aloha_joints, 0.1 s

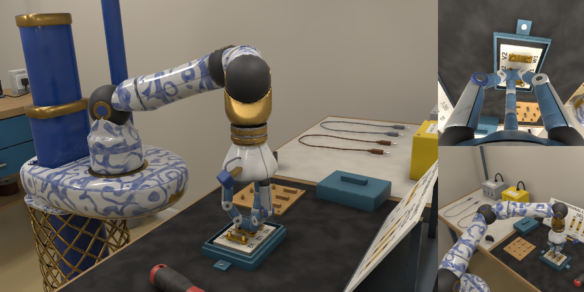R joints -25 73 -90 83 73 91 145, 567 -156 50, 0 -1 -100, -92 39 0, 0, tips 0 -7 145, 6 4 145, -6 3 145. Torso joints 424. Base. Camera 900 -715 402, -55 78 -31, 83 56 -5
[-0.435, 1.275, -1.565, 1.448, 1.273, 1.595, 2.531, 0.00, 0.000, -0.007, 0.145, 0.006, 0.004, 0.145, -0.006, 0.003, 0.145, 0.424, 0.000, 0.000, 0.000]

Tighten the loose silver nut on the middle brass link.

[-0.439, 1.261, -1.551, 1.454, 1.259, 1.581, 2.411, 0.09, 0.000, -0.015, 0.147, 0.013, 0.008, 0.147, -0.013, 0.007, 0.147, 0.424, 0.000, 0.000, -0.001]
